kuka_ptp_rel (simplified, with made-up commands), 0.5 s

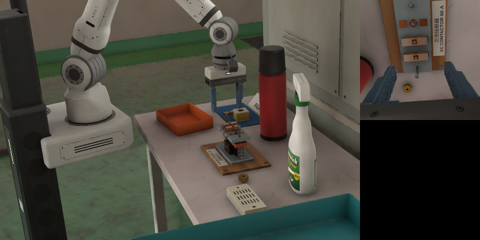R joints 48 21 114 0 46 -127, 372 -345 953, -1 1 -100, -98 19 1, 67. Torso joints 481. Camera -471 -1783 1553, 40 84 -36, 89 -46 -8

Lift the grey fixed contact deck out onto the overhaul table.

PTP_REL {A1 1.99, A2 7.06, A3 -1.04, A4 0.37, A5 -6.04, A6 -1.34}
